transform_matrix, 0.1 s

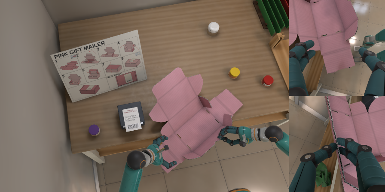R 415 -129 863, 34 71 -61, 80 12 59, 0, tips 0 -7 144, 12 6 146, -12 8 146. L 433 147 937, 3 -65 -76, -100 -4 -1, 96, tips 0 57 146, 12 -56 147, -12 -56 147. Base. Camera 308 310 2146, 32 -12 -94, -35 -94 0
right matrix: -0.492 0.801 0.342 0.415 0.692 0.121 0.712 -0.129 0.529 0.587 -0.614 0.863; gripper: 0.000; thumb: 0.000 -0.007 0.144; index: 0.012 0.006 0.146; middle: -0.012 0.008 0.146
left matrix: 0.023 -0.999 0.030 0.433 -0.758 -0.037 -0.651 0.147 0.652 -0.007 -0.758 0.937; gripper: 0.096; thumb: 0.000 0.057 0.146; index: 0.012 -0.056 0.147; middle: -0.012 -0.056 0.147
base: 0.000 0.000 0.000

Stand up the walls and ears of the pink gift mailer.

right matrix: -0.435 0.808 0.397 0.416 0.728 0.056 0.683 -0.130 0.530 0.587 -0.613 0.863; thumb: 0.000 0.013 0.133; index: 0.012 -0.011 0.138; middle: -0.012 -0.011 0.137
left matrix: 0.179 -0.973 0.146 0.452 -0.753 -0.231 -0.616 0.115 0.633 0.001 -0.774 0.943
